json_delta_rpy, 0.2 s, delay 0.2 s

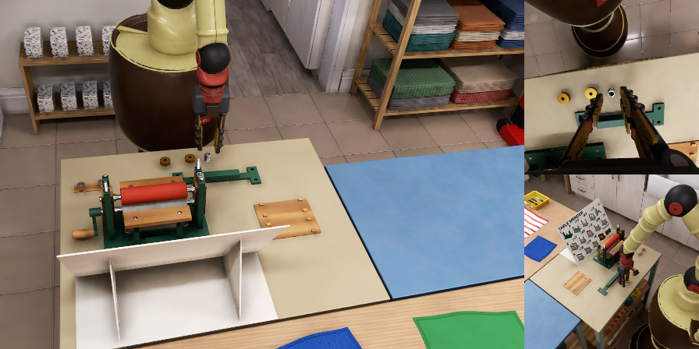R 382 -105 65, -1 0 -100, 49 87 0, 35. Base. Camera 1307 -782 1017, -53 51 -68, 62 78 11

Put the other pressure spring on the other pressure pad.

{"arm": {"position": {"x": -0.3, "y": 0.1, "z": 0.2}}}
